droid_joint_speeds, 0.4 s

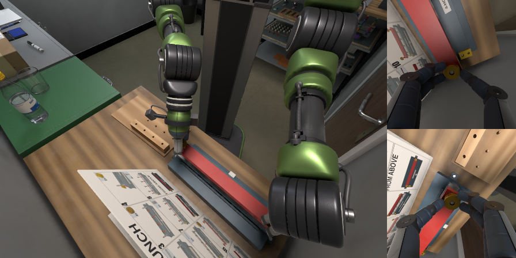R joints -29 -1 100 -11 -62 -162, 471 -23 129, -3 0 -100, -97 -23 3, 24, tips 0 -21 146, 12 18 147, -12 21 147. L joints 0 28 61 -32 -110 -60, 596 269 130, 1 -3 -100, -58 82 -3, 24, tips 0 23 146, 12 -18 148, -12 -18 147. Torso joints 812. Base. Camera 733 97 604, -55 -17 -82, -33 95 2

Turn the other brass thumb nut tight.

[-0.19, 0.17, -0.19, -0.85, -0.72, 1.71, 0.95, 0.000, 0.018, -0.008, 0.000, -0.005, -0.004, 0.000, -0.013, -0.003, -0.05, -0.34, 0.52, -0.20, 0.84, -1.42, 0.94, 0.000, -0.025, -0.008, 0.000, 0.007, -0.005, 0.000, 0.009, -0.006, 0.000, 0.000, 0.000, 0.000]
